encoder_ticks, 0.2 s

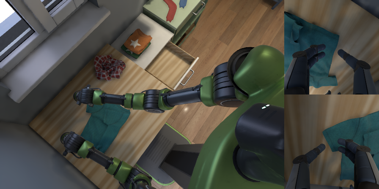R joints -31 29 58 -12 -49 -161, 624 85 827, -1 -1 -100, -96 -29 1, 32, tips 0 -25 145, 12 24 147, -12 24 146. L joints 8 -2 100 -9 -60 -166, 512 295 829, -1 -1 -100, 94 34 -1, 31, tips 0 25 145, 12 -24 146, -12 -24 147. Torso joints 674. Base. Camera 210 106 1918, 15 -24 -96, -79 -61 3
1695,2379,2710,1910,1488,216,32,0,-25,145,12,24,147,-12,24,146,2137,2028,3191,1949,1362,156,31,0,25,145,12,-24,146,-12,-24,147,674,0,0,2048

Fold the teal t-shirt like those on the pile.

1694,2385,2674,1904,1516,225,32,0,-25,145,12,24,147,-12,24,146,2137,2028,3190,1949,1363,156,31,0,25,145,12,-23,146,-12,-24,147,674,0,0,2048
